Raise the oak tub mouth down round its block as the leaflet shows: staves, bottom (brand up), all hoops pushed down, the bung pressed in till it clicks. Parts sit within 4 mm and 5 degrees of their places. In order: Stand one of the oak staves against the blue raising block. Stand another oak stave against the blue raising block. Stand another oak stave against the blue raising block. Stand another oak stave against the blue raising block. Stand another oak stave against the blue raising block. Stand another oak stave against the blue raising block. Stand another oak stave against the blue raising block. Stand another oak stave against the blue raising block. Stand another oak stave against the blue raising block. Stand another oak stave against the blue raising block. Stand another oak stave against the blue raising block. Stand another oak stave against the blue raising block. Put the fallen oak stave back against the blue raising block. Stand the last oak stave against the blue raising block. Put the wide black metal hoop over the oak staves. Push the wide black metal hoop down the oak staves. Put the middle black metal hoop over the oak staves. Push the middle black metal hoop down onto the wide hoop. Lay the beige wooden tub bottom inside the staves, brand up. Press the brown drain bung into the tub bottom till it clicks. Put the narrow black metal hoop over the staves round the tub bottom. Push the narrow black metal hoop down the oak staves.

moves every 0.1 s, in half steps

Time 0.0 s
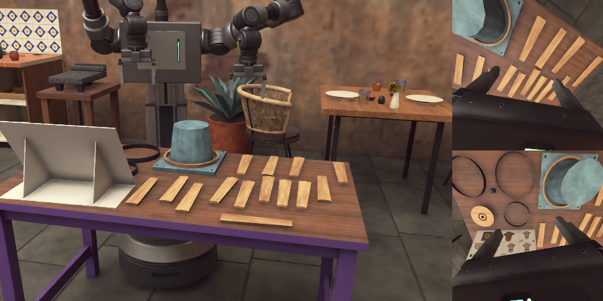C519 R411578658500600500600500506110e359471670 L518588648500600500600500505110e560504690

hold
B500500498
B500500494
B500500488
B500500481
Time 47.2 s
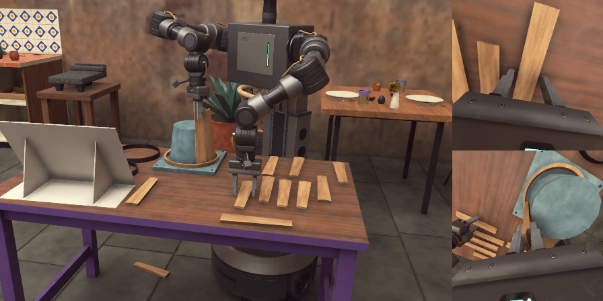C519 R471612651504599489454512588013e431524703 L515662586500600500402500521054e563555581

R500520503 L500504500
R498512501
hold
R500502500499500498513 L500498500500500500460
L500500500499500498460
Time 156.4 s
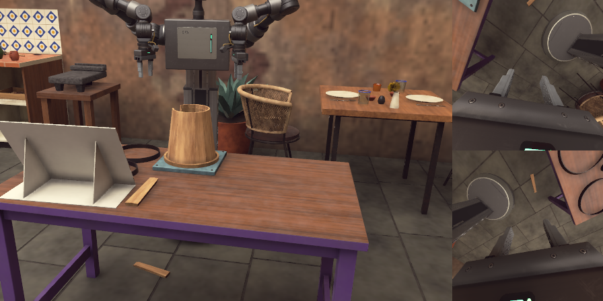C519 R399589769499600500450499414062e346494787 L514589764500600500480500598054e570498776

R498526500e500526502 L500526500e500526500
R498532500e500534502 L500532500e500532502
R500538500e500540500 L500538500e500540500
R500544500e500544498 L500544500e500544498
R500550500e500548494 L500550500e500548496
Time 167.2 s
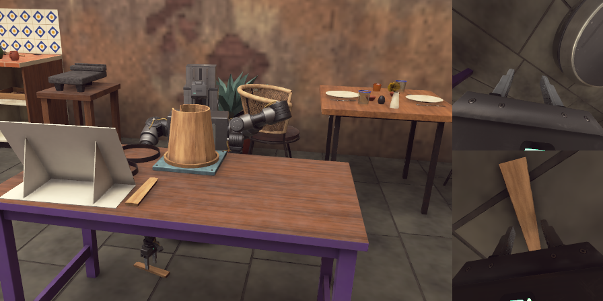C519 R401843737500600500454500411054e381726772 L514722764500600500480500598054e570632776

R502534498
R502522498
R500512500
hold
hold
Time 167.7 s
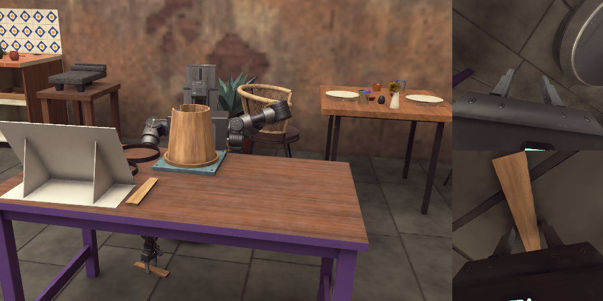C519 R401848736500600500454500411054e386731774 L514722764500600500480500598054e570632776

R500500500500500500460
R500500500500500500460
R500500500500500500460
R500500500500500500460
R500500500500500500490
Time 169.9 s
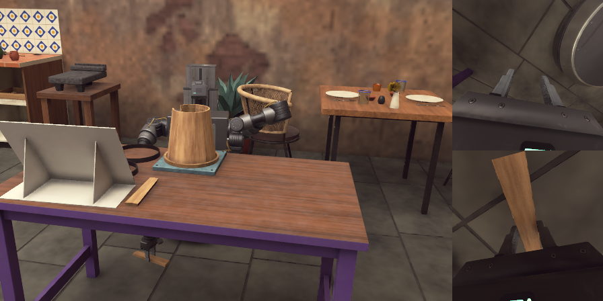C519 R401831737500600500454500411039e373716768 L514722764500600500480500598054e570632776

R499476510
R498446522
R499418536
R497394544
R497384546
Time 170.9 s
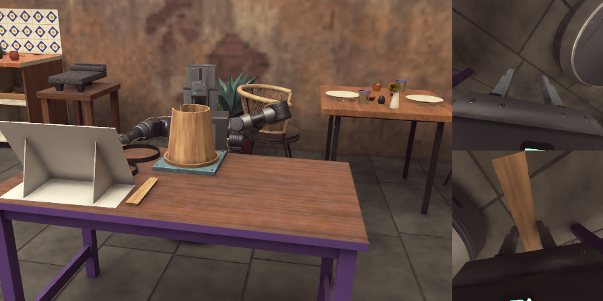C519 R400780755500600499454499411039e350683769 L514722764500600500480500598054e570632776

R499380534
R498380532
R498380530e487396519
R498380528e496384524
R500380526e492390531
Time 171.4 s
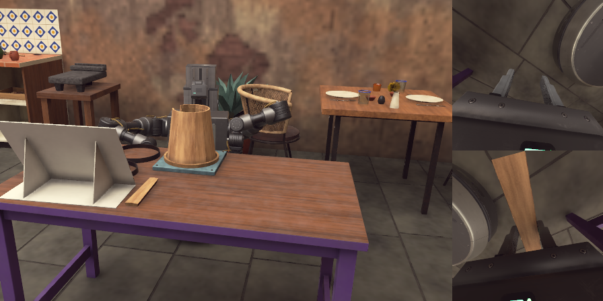C519 R400749763500600499454499411039e345658773 L514722764500600500480500598054e570632776

R500382522e493400538
R498380520e498392548
R499386516e498402552
R501400514e496424548
R501432508e498454532
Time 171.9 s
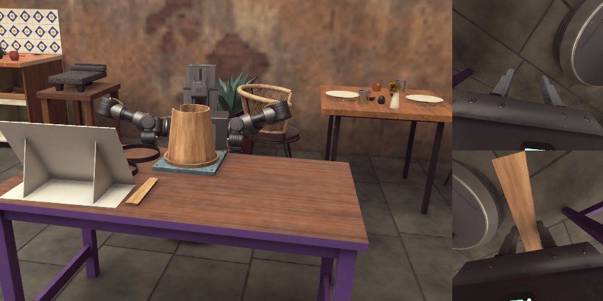C519 R400720768500600499454499411039e344633785 L514722764500600500480500598054e570632776

R502462504e499474518
R500484502
R500494500
hold
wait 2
R500496500 L500496500
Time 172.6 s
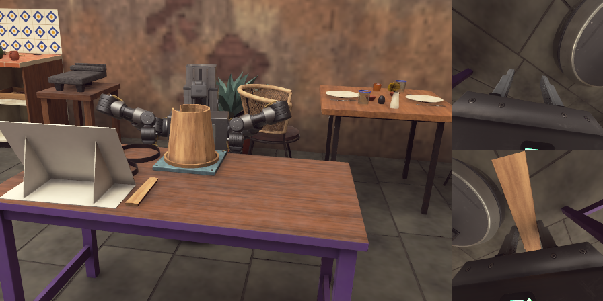C519 R400717768500600500454500411039e344630788 L514722764500600500480500598054e570632776

R500490500e498490500 L500490500e500490500
R500482500e498482500 L500484500e500482498
R500476500e498476498 L500478500e500476498
R500472500e500472500 L500472500e500470498
R500464500e500464500 L500464500e500464500
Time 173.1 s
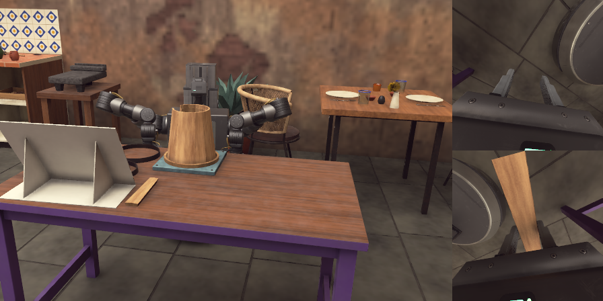C519 R400712768500600500454500411039e344625788 L514718764500600500480500598054e570627776

R500458500e500458502 L500458500e500458500
R500452500e500454502 L500452500e500456502
R500446502e500452504 L500446500e502452504
R500448500e498454504 L500450500e502454502
R500454500e500456502 L500454500e500456502
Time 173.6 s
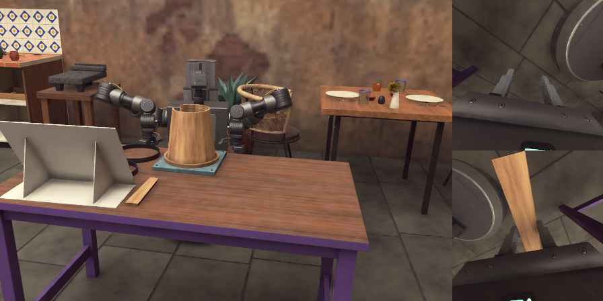C519 R400700768500600500454500411039e344613788 L513705764500600500480500598054e570615777

R500462500e500460500 L500462500e500460500
R500462500e500462500 L500462500e500460500
R500460500e500460500 L500460502e500460500
R500460500e500460500 L500460500e500460500
R500462502e500462500 L500462500e500462498
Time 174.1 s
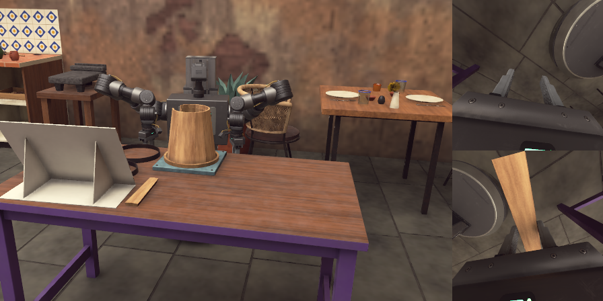C519 R400689768500600500454500411039e344602788 L513694764500600500480500598054e570604777

R500460500e498460500 L500460500e500460500
R500458500e500458500 L500458500e500458500
R500458500e500458500 L500460500e500460498
R500456500e500458500 L500458500e500458500
R500456500e500458500 L500456500e500458500
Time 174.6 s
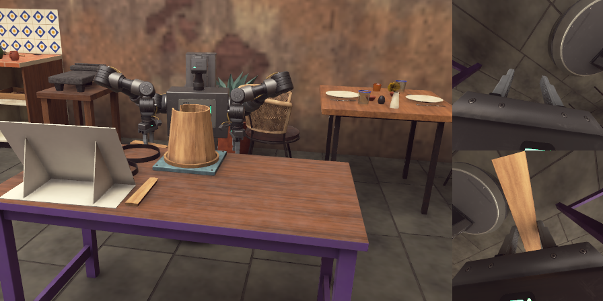C519 R400678768500600500454500411039e344592788 L513683764500600500480500598054e570593777

R500458502e500458500 L500458502e500458500
R500460500e500460500 L500460500e500460500
R500460500e500460500 L500460500e500460500
R500460500e500460500 L500460500e500460500
R500458500e500460500 L500460500e500460500
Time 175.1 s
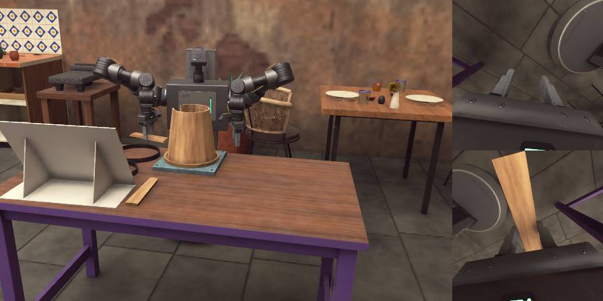C519 R400668768500600500454500411039e344581788 L513673764500600500480500598054e570583777

R500458500e500460500 L500458500e500460500
R500460500e500458500 L500458500e500458500
R500460500e500458500 L502458500e500458500
R500460500e500460500 L502460500e500460500
R500460500e500460500 L500462500e500460500
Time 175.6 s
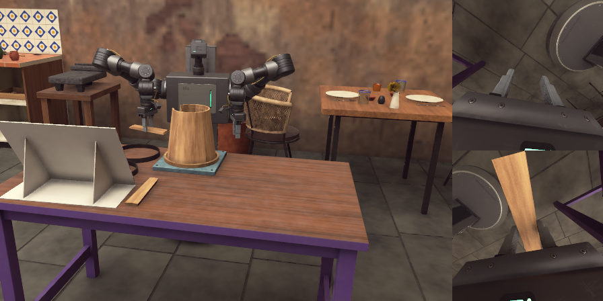C519 R400657768500600500454500411039e344570788 L514662764500600500480500598054e570572777

R500460500e500460500 L500462502e500460498
R500456502e500458500 L500458502e500458500
R502454502e500456502 L500454500e500456500
R500456500e500458500 L500456500e500458500
R500458500e500458500 L500458500e500460498
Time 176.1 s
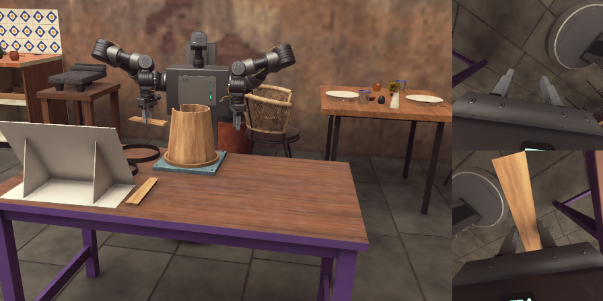C519 R400646768500600500454500411039e344559788 L514651764500600500480500598054e570561777

R500460500e500458500 L500460500e500458498
R500456500e500456500 L500456500e500456500
R500456500e500458500 L500458500e500456500
R500456500e500458502 L500458500e500458500
R500458500e500458502 L500458500e500458500
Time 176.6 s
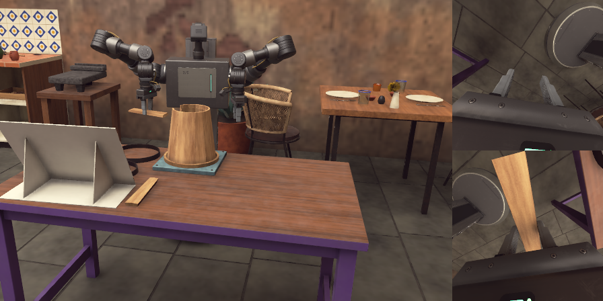C519 R400634768500600500454500411039e344548788 L514640764500600500480500598054e570549777

R500460500e500460500 L500460500e500460500
R500460500e500460500 L500458500e500460500
R500460500e500460500 L500460500e500460498
R500460500e500458500 L500460500e500458498
R500462502e500460498 L500464502e498460498
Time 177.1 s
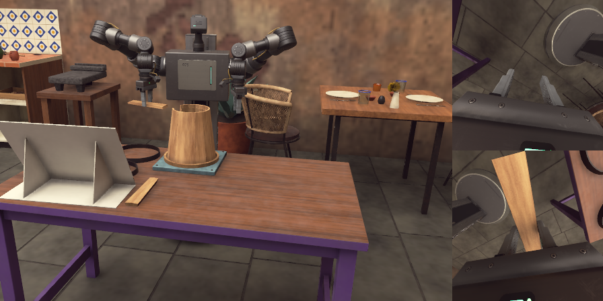C519 R400624768500600500454500411039e344537788 L514629764500600500480500598054e570539777

R500466502e500464496 L500468502e498464496
R500472500e500470496 L500474500e498470496
R500480500e500478498 L500480500e500478498
R502486500e500486500 L500486500e500488500
hold
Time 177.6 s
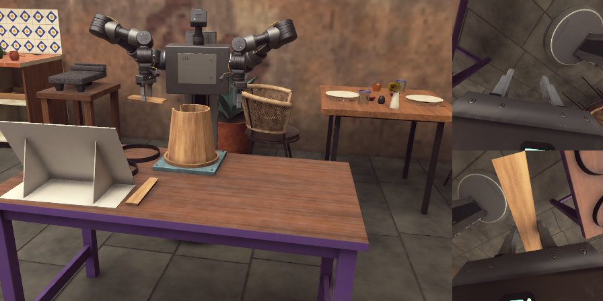C519 R400618768500600500454500411039e344530787 L514623764500600500480500598054e570532776

hold
hold
R500496500 L500496500
R500486500e498486502 L500486500e500486500
R500472500e498472500 L500472500e500472500
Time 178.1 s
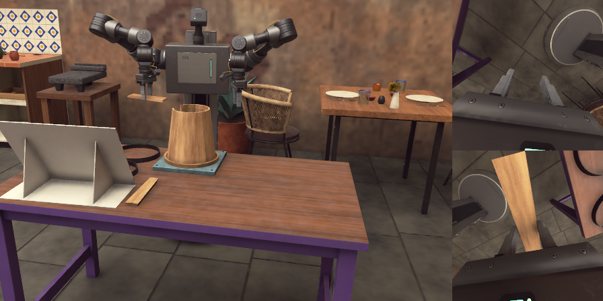C519 R400616768500600500454500411039e344529788 L514621764500600500480500598054e570531776

R500458500e498460502 L500458502e500458500
R500446502e498452504 L500448502e502452504
R500446500e500452504 L500448500e502452504
R500454500e500456502 L500454500e500456502
R500460500e500460500 L500460500e500460500
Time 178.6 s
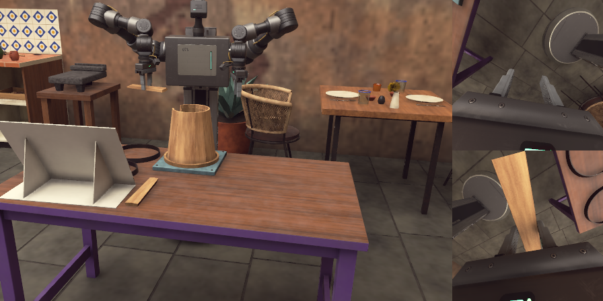C519 R400604768500600500454500411039e344517788 L513609764500600500480500598054e570519777

R500460500e500458502 L500460500e500460500
R500460500e498460502 L500460500e500460500
R500462502e498462500 L500460502e500462500
R500460502e498460500 L500460500e500460500
R500460500e498458500 L500460500e500460500
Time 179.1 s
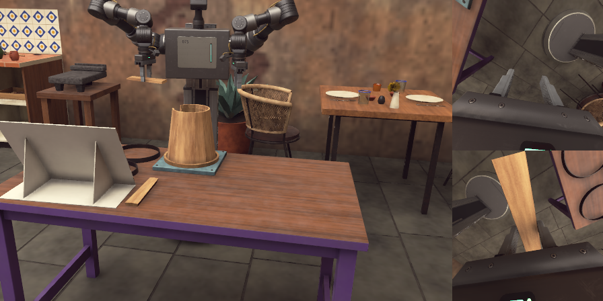C519 R400593768500600500454500411039e344507788 L513598764500600500480500598054e570509777

R500460500e500460500 L500460500e500460500
R500466500e500464498 L500468500e500464496
R500480500e498474494 L502480500e498474494
hold
L500500500
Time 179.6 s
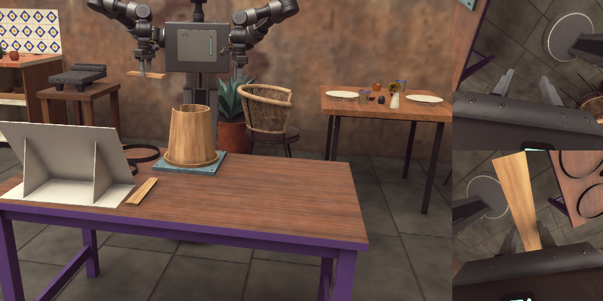C519 R400588768500600500454500411039e344500787 L514592764500600500480500598054e570501776

hold
hold
R500496502
B502500500
B509500500
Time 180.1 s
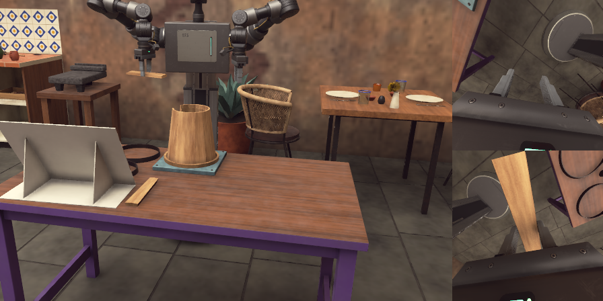C519 R400587768500600500454500411039e344500787 L514592764500600500480500598054e570501776

B519500500
B530500500
B539500500
B547500500
B554500500
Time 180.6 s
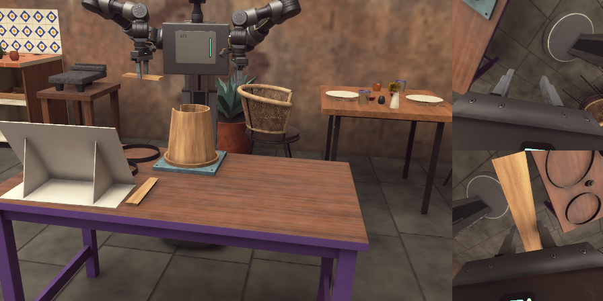C519 R399587748500600500454500411039e343499770 L513592744500600500480500598054e569501759

B560500500
B564500500
B567500500
B569500501
B568500501
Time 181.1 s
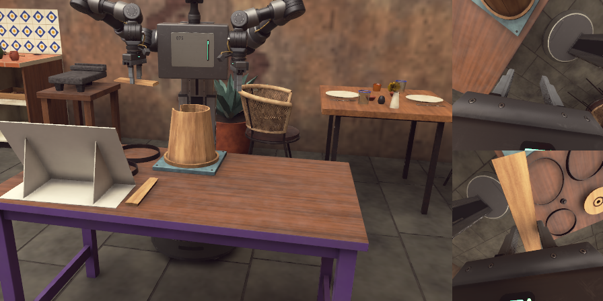C519 R397587712500600500454500411039e341499736 L511592708500600500480500598054e568501725

B567500500
B563500500
B558500500
B552500501
B544500500
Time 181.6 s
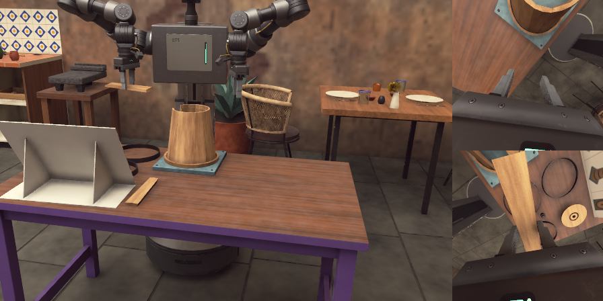C519 R396587681500600500454500411039e340499703 L510592677500600500480500598054e567501692

B536500500
B526500500
B516500500
hold
hold
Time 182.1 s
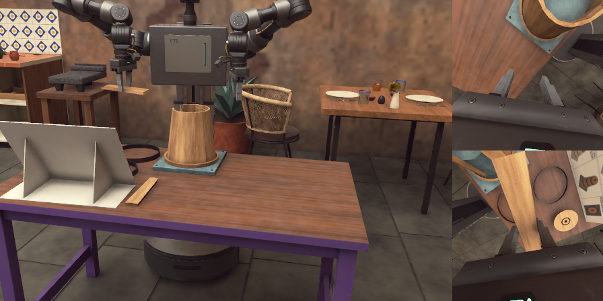C519 R395587671500600500454500411039e340499691 L509592667500600500480500598054e566501680

L500498504500500500482 B500500500
R502500500502506498500 L496496502500502500500
R507508492506514494500 L488494495498506502500
R517516485515530489500 L468484494496514506500
R525522482521548484500 L450472494493520508500
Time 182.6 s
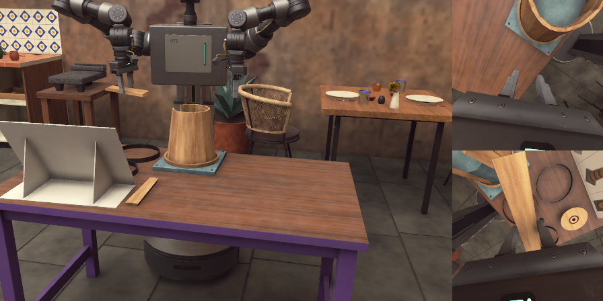C519 R398589669506600507441509420039e339502689 L505590666497600498487501599036e565500679

R532526478529562482500 L438466493491526507500
R536528475535566483500 L431466491491530507500
R536530473539566485500 L429468488491530509500
R538530473543566487500 L429472488489530509500e462480495
R538528475547566492500 L431476491487530509500e460480495
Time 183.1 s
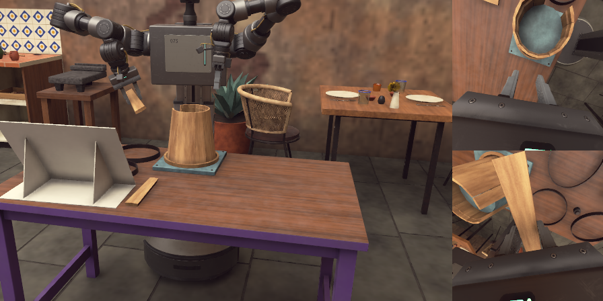C519 R408597663530590531411538476039e338517682 L487582664489599491513510599036e555495678

R538526475548562496500 L430478493487530509500
R536526475552558498500 L430482493487530507500
R536526473556556500500 L429484490487530507500
R536526471558552504500 L431488491487528507500
R536526471562550507500 L429492490485528507500
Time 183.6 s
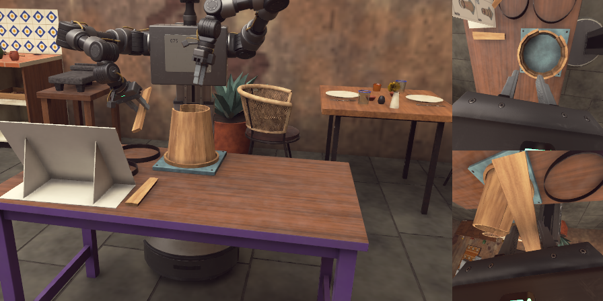C519 R417604655550570551415531542039e345534673 L468577662479597484538523590036e543493675

R536524473564546509500 L431494491483530507500e453496490
R532522474563540511500 L431496491483530507500e452496492
R528518478553532510500 L431500491484528505500
R523514484539522509500 L430504493484528505500
R513508491522512506500 L430508493484528505500
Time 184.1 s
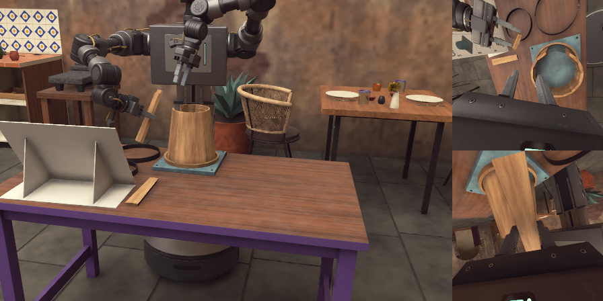C519 R424609649562547562431497572039e360546665 L450578659470593477558537572036e530493672

L430510493482528505500
R500500502502500500500 L435510491482526503500
R498500502 L442512494484522503500
R500500500 L460510495488514503500
L480506496494508502500
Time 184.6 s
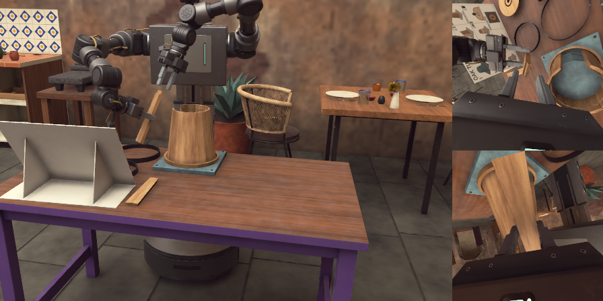C519 R424609649563546563431495573039e362547664 L435581657463588471570547555036e518496669

hold
L498500500
hold
hold
L500504500
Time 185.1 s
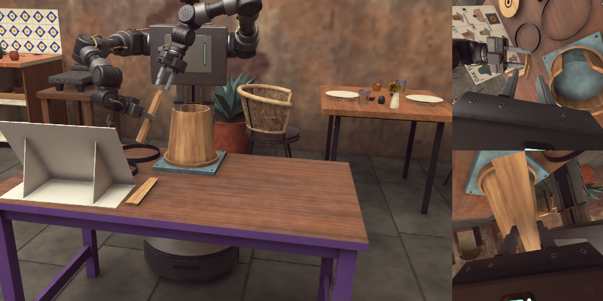C519 R425609649563546563431495573039e362547664 L435581657463588471570547554036e517497669

L496510498
L488526493
L483542489
L479548486
L479546486498502500500e473528488
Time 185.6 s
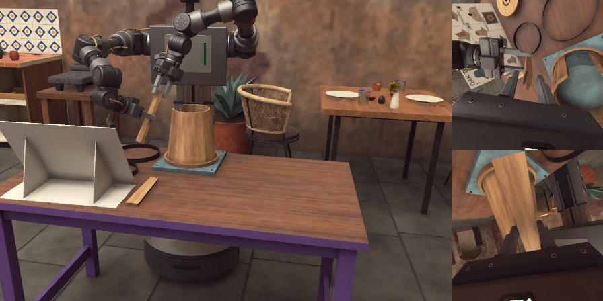C519 R424609649563546562431495573039e362547664 L431590655463588471570547554036e513503666

L487532491
L494516498
L498506500
L500502500500500500464
hold
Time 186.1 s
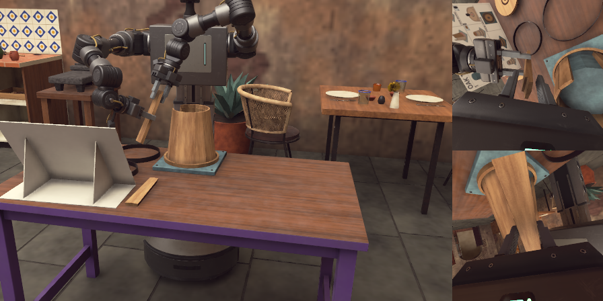C519 R425609649563547563431495573039e362547664 L429593654463588471571547553036e510506664

hold
hold
hold
hold
R500500500500500500515
hold
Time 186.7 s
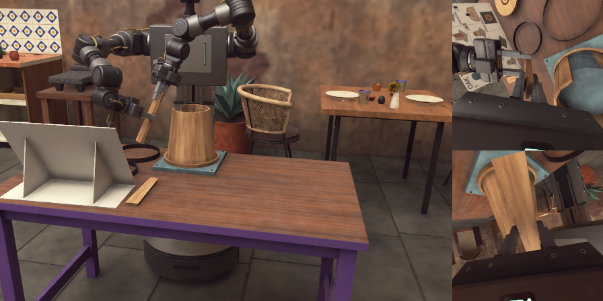C519 R425609649563546563431495573039e362547664 L429593654463588471571547553013e510506664

hold
hold
R498498498
R487490487
R474482474
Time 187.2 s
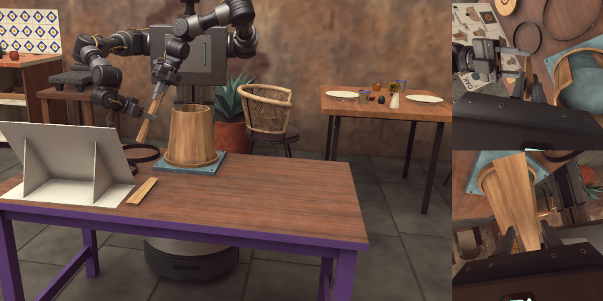C519 R423608648563546563431495573054e364545664 L429593654463588471571547553013e510506664

R473486462490500503500 L500500502500498500500
R479500454479498506503 L498500504502496500500
R492526451463496509500 L487504517512484503500
R506548450451494514500 L475508534522468504500
R510560449444492518500 L468514552532448504500
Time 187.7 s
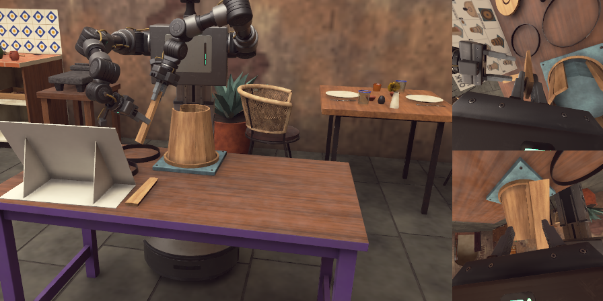C519 R420612637558564551429508570057e367540663 L427594657465590474563543565013e506506665

R512562443440490519500 L467518564538430505500
R512560443442490522500 L477520564540422505500
R512558443444488526500 L491520562540420503500
R512558443444486528500 L508520557540418501500
R514556443446484530500 L520518550536418497500
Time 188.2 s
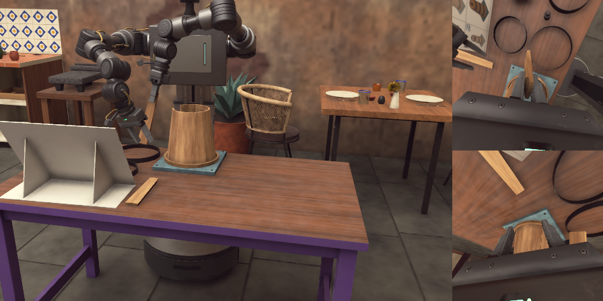C519 R423628622537591516419524553057e367541663 L423599673476596487502514599013e495512665

R512556443447482532500e541498491 L534520547535416493500e501518492
R510554443449482534500e553500490 L547520542533416491500e513518489
R510552443451482536500 L563518535529418490500
R510552445453482538500 L570516527527422488500
R510548447457484539500e571536491 L561512519521440490500
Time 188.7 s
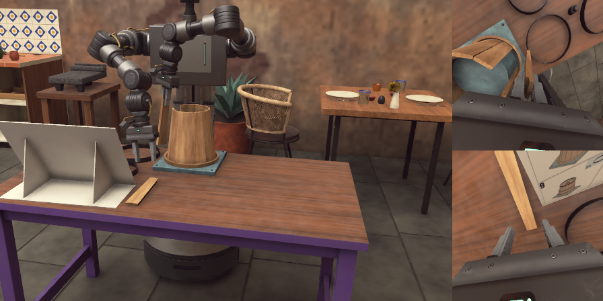C519 R425642607508597477405514529057e382543661 L436605683488599502434490574013e499518661

R508542454463486535500e562550497 L541508509513460491500
R504528470476490526500e540544501 L520504506504480494500
R501514486487494515500
R500504494494498506500 L500500502500500500500
hold
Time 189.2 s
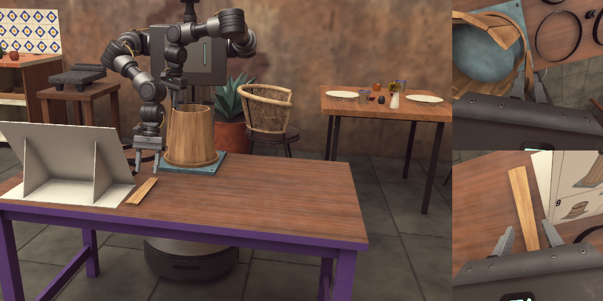C519 R427648599492591459402500519057e392552660 L442606685492599506421490560013e503519660

hold
R500502502
hold
R500506502 L502500498
R500512500 L506504494
